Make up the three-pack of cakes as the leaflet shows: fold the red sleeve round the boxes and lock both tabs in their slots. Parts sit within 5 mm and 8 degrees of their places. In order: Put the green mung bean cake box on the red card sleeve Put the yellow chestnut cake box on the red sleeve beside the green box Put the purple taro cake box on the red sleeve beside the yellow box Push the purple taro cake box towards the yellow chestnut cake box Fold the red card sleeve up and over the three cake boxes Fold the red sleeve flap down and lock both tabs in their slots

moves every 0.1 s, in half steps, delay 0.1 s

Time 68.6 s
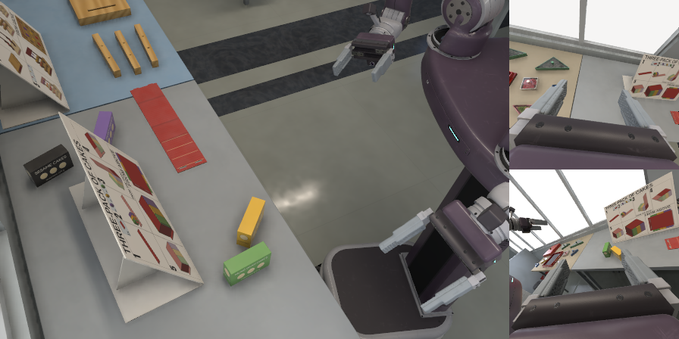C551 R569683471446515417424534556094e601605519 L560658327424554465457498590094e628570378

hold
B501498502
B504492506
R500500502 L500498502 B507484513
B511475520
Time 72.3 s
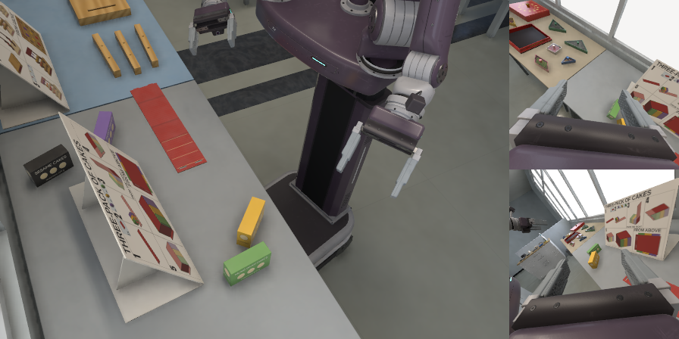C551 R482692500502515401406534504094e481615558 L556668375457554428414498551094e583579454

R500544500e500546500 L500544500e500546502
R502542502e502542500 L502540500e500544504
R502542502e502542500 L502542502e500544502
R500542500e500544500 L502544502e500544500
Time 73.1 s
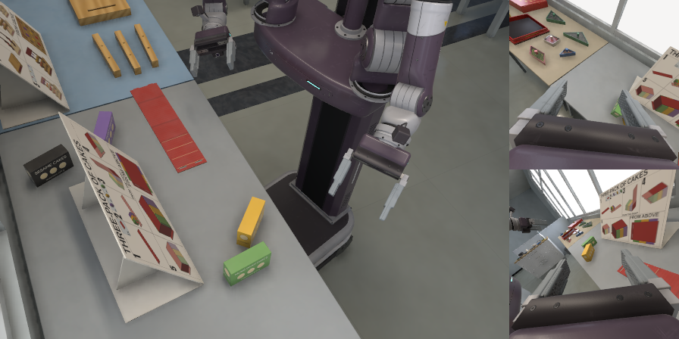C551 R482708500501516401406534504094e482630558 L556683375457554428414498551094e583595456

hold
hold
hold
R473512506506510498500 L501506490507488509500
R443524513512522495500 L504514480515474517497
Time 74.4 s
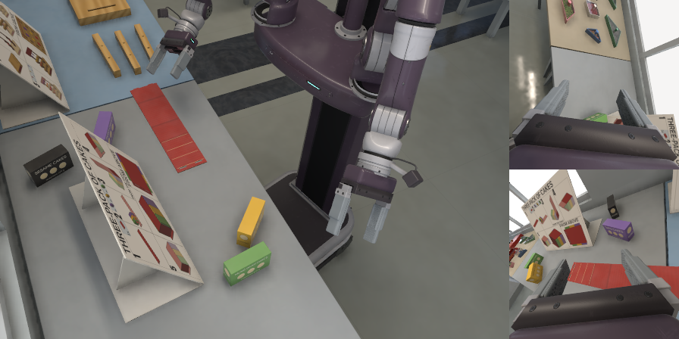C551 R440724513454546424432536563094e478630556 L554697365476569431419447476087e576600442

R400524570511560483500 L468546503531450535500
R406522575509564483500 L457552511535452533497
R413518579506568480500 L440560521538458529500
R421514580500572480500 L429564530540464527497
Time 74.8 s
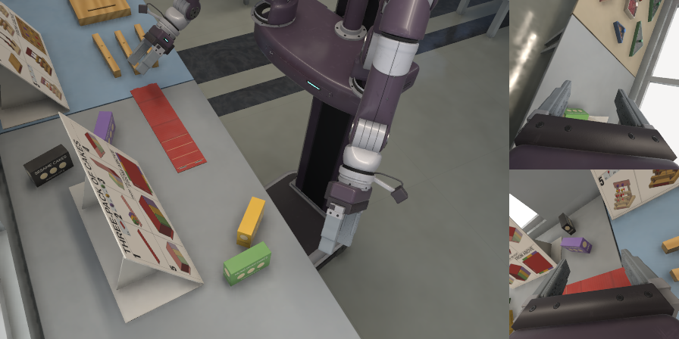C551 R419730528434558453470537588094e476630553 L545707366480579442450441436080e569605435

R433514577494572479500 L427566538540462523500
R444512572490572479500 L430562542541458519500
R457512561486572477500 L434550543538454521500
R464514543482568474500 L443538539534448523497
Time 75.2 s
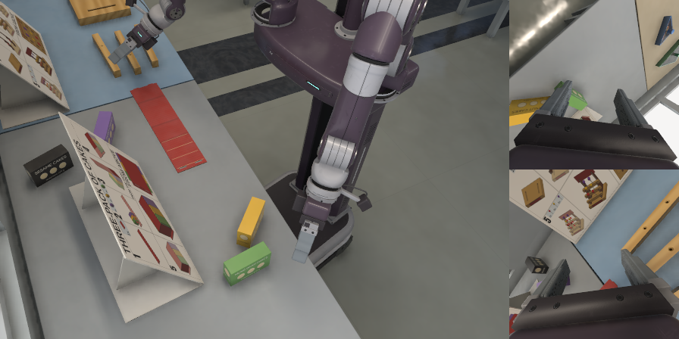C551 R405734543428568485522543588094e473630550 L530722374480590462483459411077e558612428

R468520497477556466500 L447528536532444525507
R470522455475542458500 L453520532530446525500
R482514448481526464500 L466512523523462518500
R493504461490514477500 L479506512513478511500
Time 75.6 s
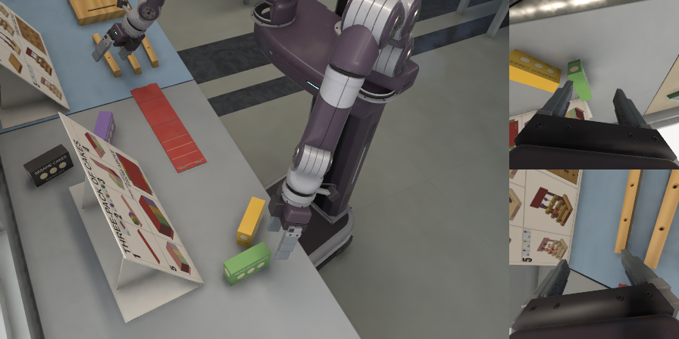C551 R398738540445584498563543565094e467631544 L519728381477594475525481405074e553616427

R500498472493508483500 L487504509507484507500
R502498474495506486500 L489504509507486507503
R496498472495506486500 L489504509507486507500
R496502470495506486500 L487504509507486507495
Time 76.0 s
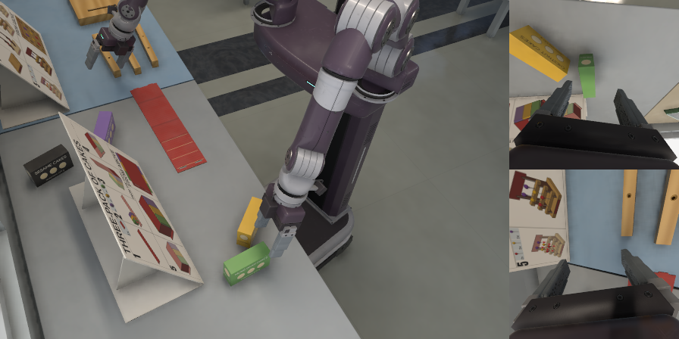C551 R398739534456590496572538559094e459627540 L516730383475594479538489408077e552617427

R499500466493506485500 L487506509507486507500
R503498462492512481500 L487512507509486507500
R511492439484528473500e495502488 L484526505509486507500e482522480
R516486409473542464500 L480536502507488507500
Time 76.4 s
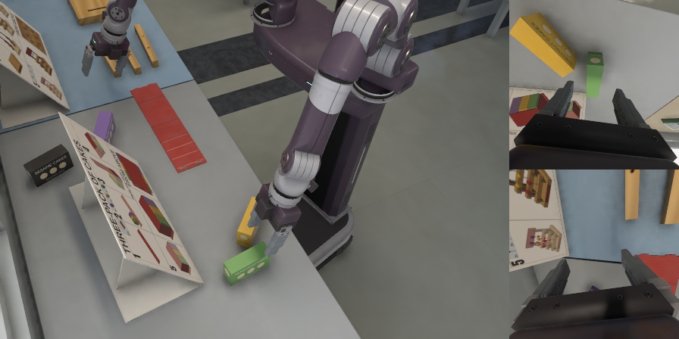C551 R398739528466594494579532552094e455626537 L513731384473594481547496412072e551619427

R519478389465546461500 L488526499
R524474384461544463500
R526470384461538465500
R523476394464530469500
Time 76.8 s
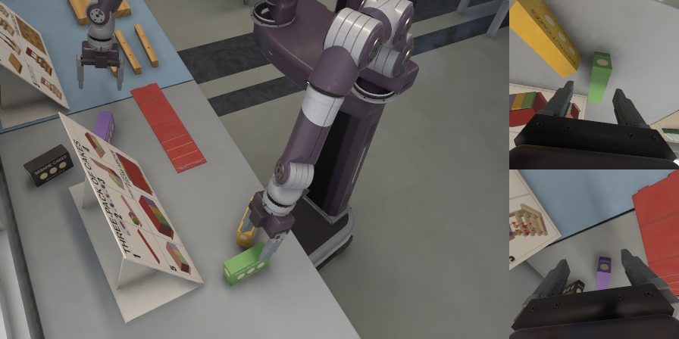C551 R402735503491597478598513514094e454629529 L510737384472594483551500414072e548623424

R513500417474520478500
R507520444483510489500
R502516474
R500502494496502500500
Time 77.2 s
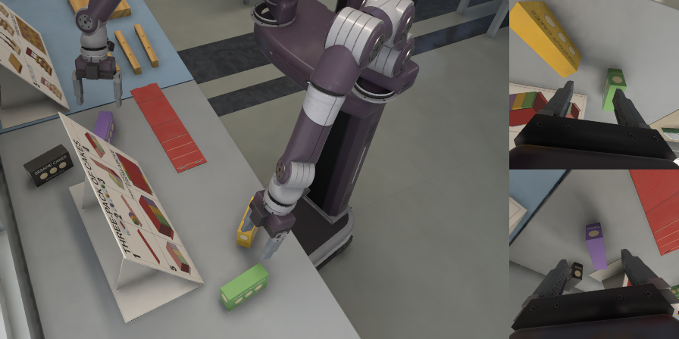C551 R405736489500594465600500500094e453634525 L510736384471594483551500414072e548623424

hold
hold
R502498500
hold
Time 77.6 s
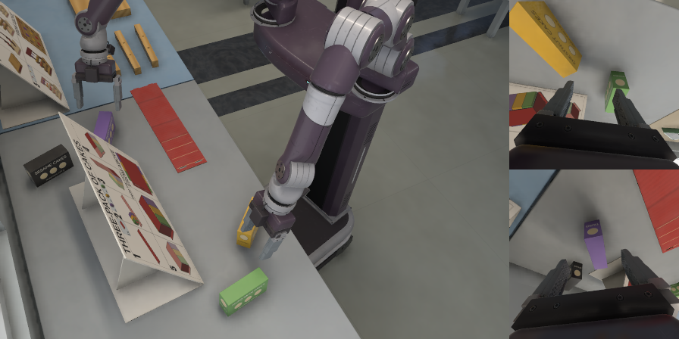C551 R405736488500593463600499499094e453635525 L510736384471594483551500414072e548623424

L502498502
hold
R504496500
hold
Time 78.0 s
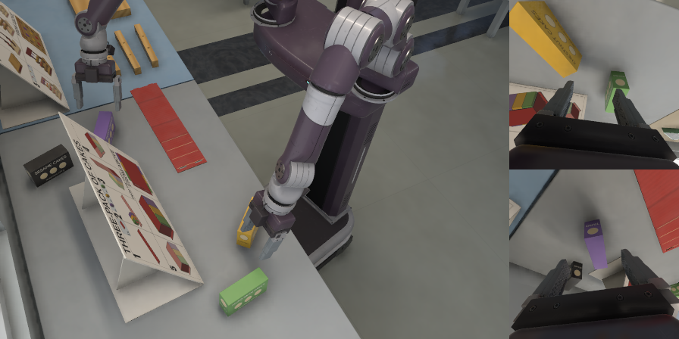C551 R405737488500593463600500499094e453635525 L510736385471594483551500414072e548623424

hold
L500502478500496500500
L496504453500492500500
L492506431500490500500
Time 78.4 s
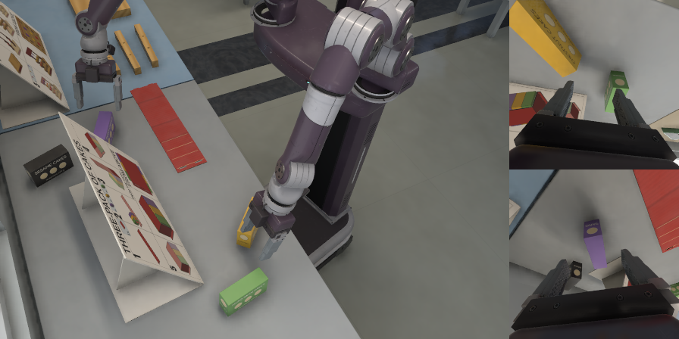C551 R405736488500593463600500499094e453634525 L510736381472594482553500415072e547624421

L491506419500488500500
L492504425498488500500
L493504441498490502500
L491520465
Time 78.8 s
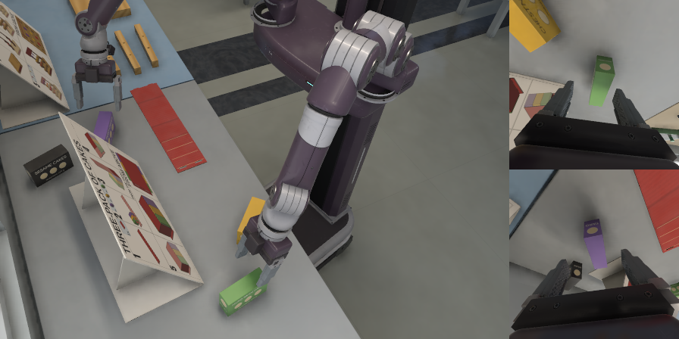C551 R405736487500593463600500499094e453634525 L508738367474595481559500419072e547629415

L489538483498498500480
L489542491498500500500
L491536493
L494520496
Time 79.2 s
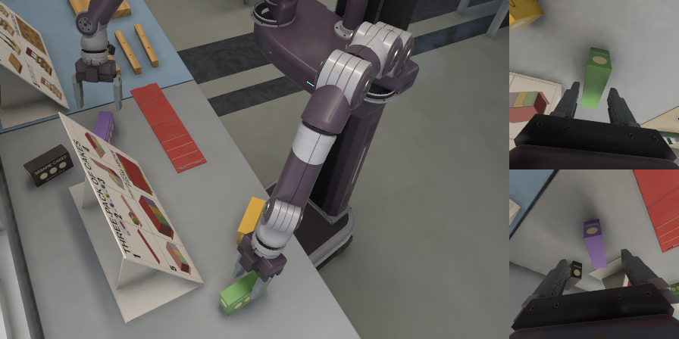C551 R405736488500593463600500499094e453634525 L505746362474594480561500420052e544639411

R502498502
hold
L504498502500500500481
L502498502
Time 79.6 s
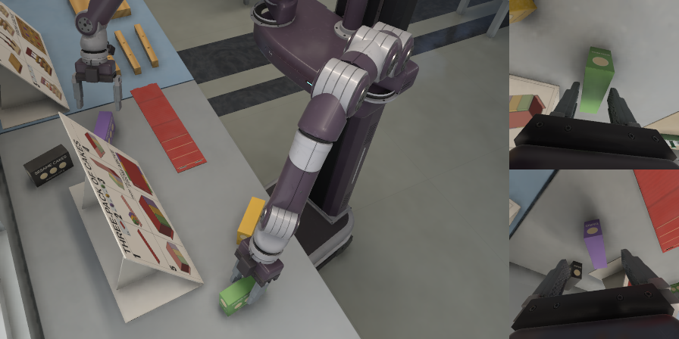C551 R405736488500593463600500499094e453634525 L504747361474594480561500420052e544640411

hold
hold
L502494502
L502478502
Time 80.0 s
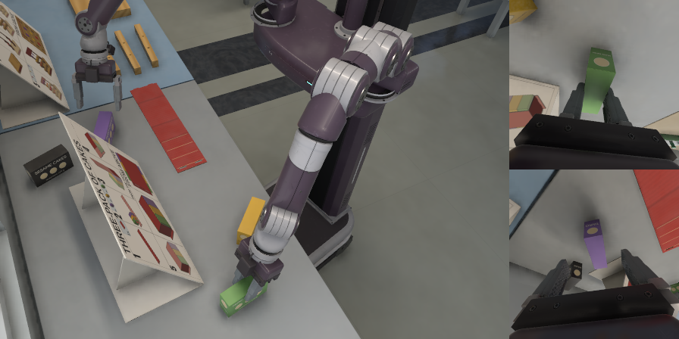C551 R405736488500593463600500499094e453634525 L504747361474594480561500420036e544640411

L502458500
L502448500
L502450502
L502468502
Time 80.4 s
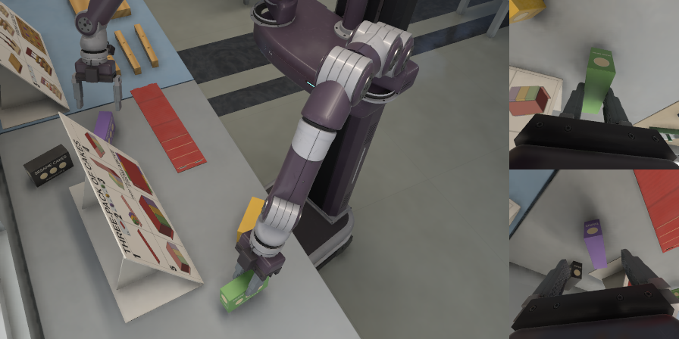C551 R405736488500593463600500499094e453634525 L504738361474594480561500420036e545633413

hold
hold
hold
L502472502
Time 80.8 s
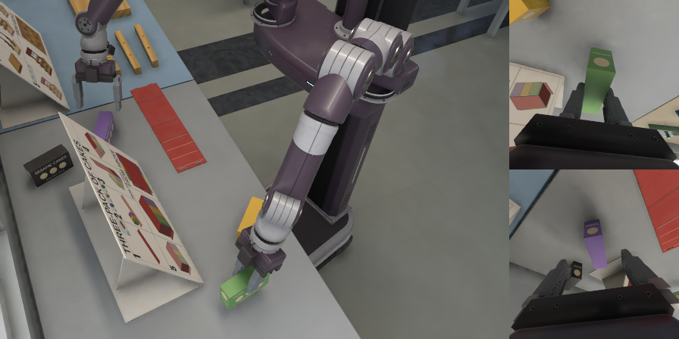C551 R405736488500593463600500499094e453634525 L504737361474594480561500420036e546632414

L499444508
L494422524500502500500
L484418543500504500500
L474438568500504500500
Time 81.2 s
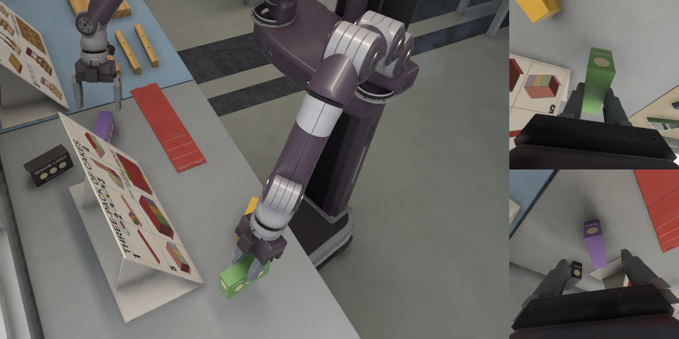C551 R405736488500593463600500499094e453634525 L503725364474594480560500420036e547625417

L467468588500504500500
L462496597500504500500
L462512599502504500500
L462520597502504500500
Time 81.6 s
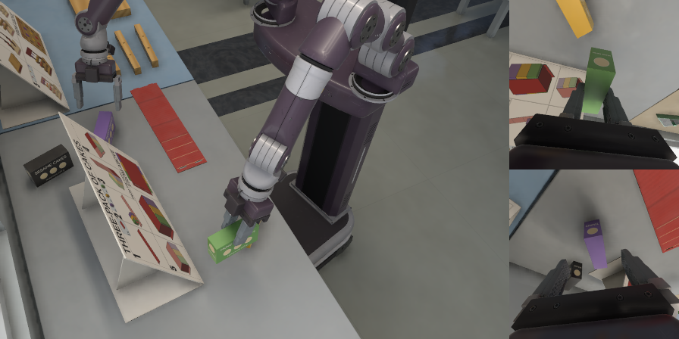C551 R405736488500593463600500499094e453635525 L496720383473594480558499418036e544615428

L464524597502504500500
L464524597500504500500
L464524599500504500500
L464522597502504500500
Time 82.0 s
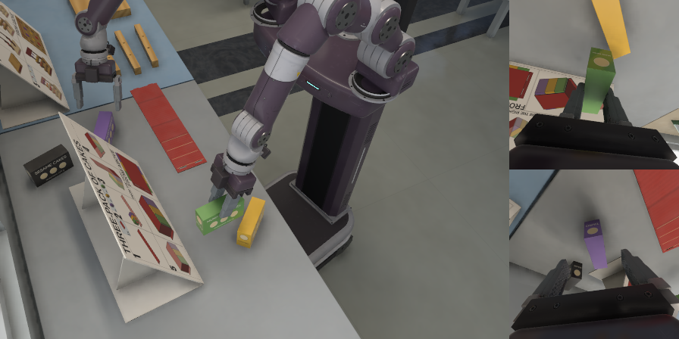C551 R405736488500593463600500499094e453634525 L487726406473594481555499417036e535615440

L464522597502504500500
L464524599500504500500
L464524599500504502500
L466524600
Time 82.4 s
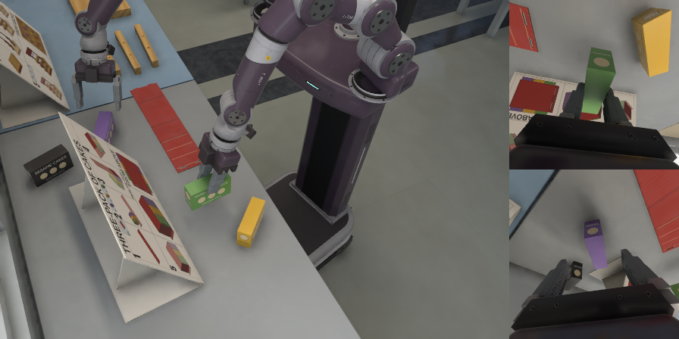C551 R405737488500593463600499499094e453635525 L480731423473595482554499416036e530617448

L466524600502504500500
L466526598
L466526596500504500500
L466524596500504502500
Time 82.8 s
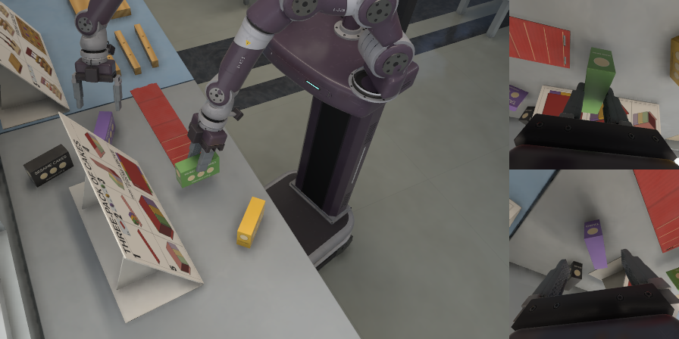C551 R405737488500593463600499499094e453635525 L471737447473595483551499414036e525625464

L466522594502504502500
L471520580502504500500e474524544
L479514560e477520534
L489506533e488512519
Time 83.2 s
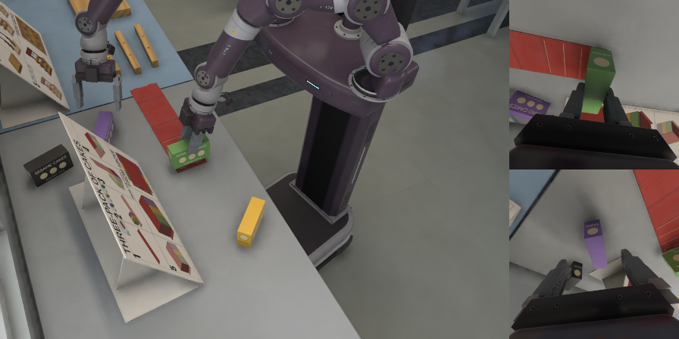C551 R405736488500593463600500499094e453634525 L465742463472595483550499413036e522630472

Le496506506
hold
hold
hold
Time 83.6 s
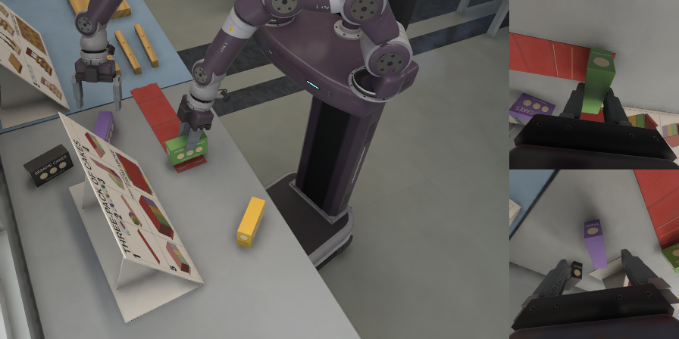C551 R405736488500593463600500499094e453634525 L464742465472595484549500413036e521631475

hold
L502508500
L502518502
L504522500
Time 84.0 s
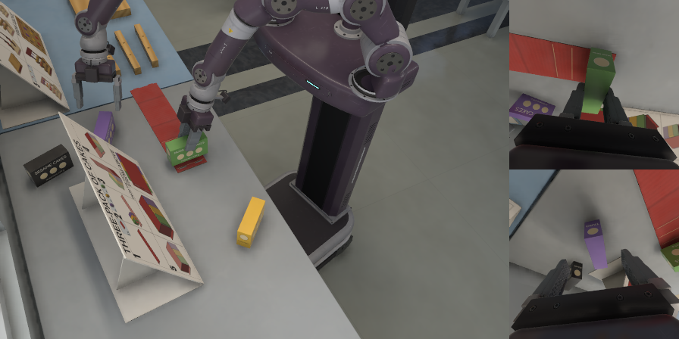C551 R405736488500593463600500499094e453634525 L464744465472595484549500413036e520633475

L504518500500498502505
hold
L504500500500500500500
hold
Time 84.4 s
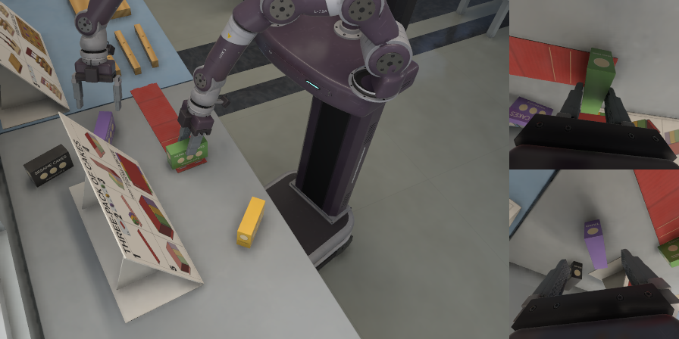C551 R405736488500593463600500499094e453634525 L464747465472595484550500413041e520635475

hold
hold
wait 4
L512472503
L522444506500500500505
